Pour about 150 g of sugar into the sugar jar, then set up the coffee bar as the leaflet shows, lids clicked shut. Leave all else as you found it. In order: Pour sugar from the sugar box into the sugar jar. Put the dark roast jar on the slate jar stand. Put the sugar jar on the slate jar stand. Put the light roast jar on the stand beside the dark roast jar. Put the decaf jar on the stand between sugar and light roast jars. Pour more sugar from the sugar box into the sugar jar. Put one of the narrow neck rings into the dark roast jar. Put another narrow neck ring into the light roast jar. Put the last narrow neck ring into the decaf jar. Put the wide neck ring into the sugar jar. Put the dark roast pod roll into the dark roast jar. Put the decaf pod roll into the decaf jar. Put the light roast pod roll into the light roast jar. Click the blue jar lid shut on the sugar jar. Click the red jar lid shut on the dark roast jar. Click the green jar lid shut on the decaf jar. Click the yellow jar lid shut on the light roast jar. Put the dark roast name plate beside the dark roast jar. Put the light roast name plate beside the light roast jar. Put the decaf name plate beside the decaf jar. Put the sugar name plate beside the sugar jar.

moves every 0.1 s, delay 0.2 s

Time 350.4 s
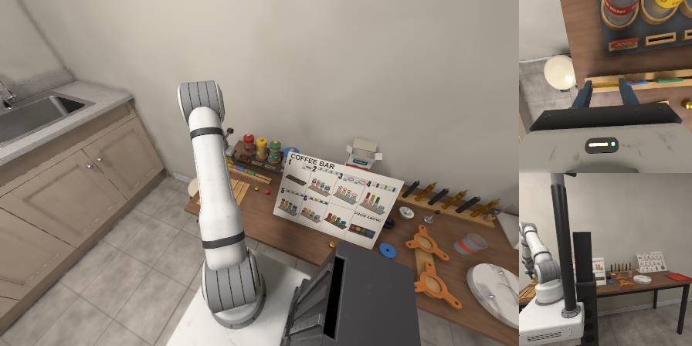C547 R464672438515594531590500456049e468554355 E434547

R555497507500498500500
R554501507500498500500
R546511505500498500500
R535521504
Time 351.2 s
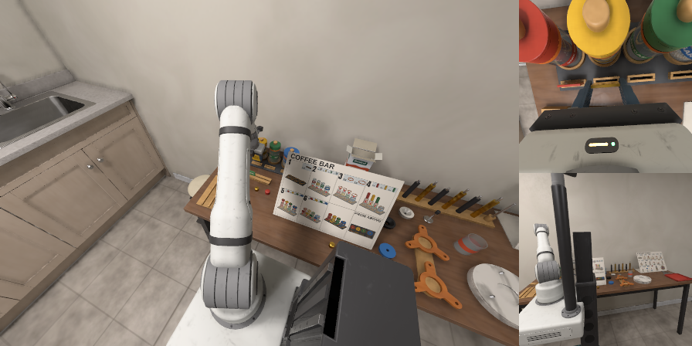C547 R498674442513594531592500460049e488554357 E434547

R500500500
hold
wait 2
R500502501499500500500
R500504502498500500500
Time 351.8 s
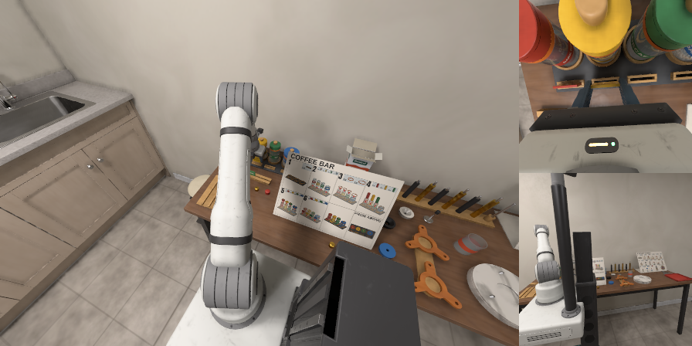C547 R499677442514594532592500460049e489556359 E434547

R500504501
R500503500
R500503500
R500503500
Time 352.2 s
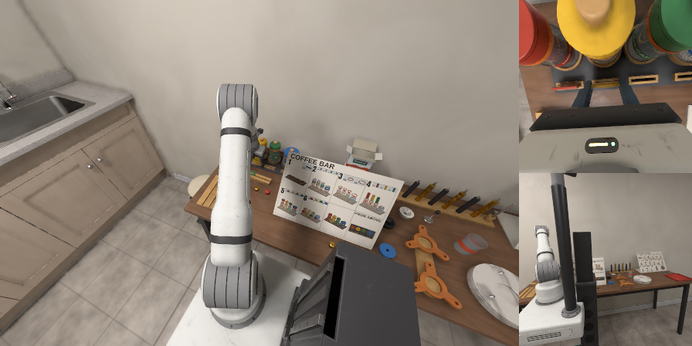C547 R499678442514594530592499460049e489557359 E434547

R500503500
R500503500
R500506500
R500508500
